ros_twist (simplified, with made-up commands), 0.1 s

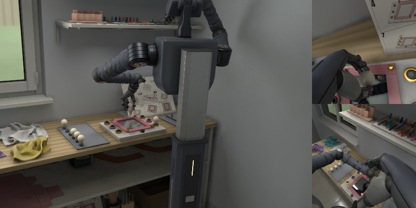R 288 -28 1458, -33 38 -87, 76 65 0, 96, tips 15 -12 123, 21 106 124, 4 106 125, -13 107 122, -28 104 102. L 540 148 873, -18 -17 -97, -71 -66 24, 30, tips 15 -23 124, 24 -68 125, 7 -69 125, -10 -43 56, -22 -41 51. Base. Camera -1414 618 1503, 91 -30 -28, -30 -95 5

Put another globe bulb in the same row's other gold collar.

right_twist: {linear: {x: 0.000, y: 0.000, z: 0.000}, angular: {x: 0.00, y: 0.00, z: 0.00}}
right_gripper: {position: 0.096}
right_thumb: {thumb_x: 0.000, thumb_y: 0.000, thumb_z: 0.000}
right_index: {index_x: 0.000, index_y: 0.000, index_z: 0.000}
right_middle: {middle_x: 0.000, middle_y: 0.000, middle_z: 0.000}
right_ring: {ring_x: 0.000, ring_y: 0.000, ring_z: 0.000}
right_little: {little_x: 0.000, little_y: 0.000, little_z: 0.000}
left_twist: {linear: {x: 0.078, y: -0.226, z: -0.002}, angular: {x: 0.00, y: 0.01, z: 1.15}}
left_gripper: {position: 0.016}
left_thumb: {thumb_x: 0.009, thumb_y: 0.003, thumb_z: 0.001}
left_index: {index_x: 0.000, index_y: 0.000, index_z: 0.000}
left_middle: {middle_x: 0.000, middle_y: 0.000, middle_z: 0.000}
left_ring: {ring_x: 0.000, ring_y: 0.000, ring_z: 0.000}
left_little: {little_x: 0.000, little_y: 0.000, little_z: 0.000}
cmd_vel: {linear: {x: 0.000, y: 0.000}, angular: {z: 0.00}}
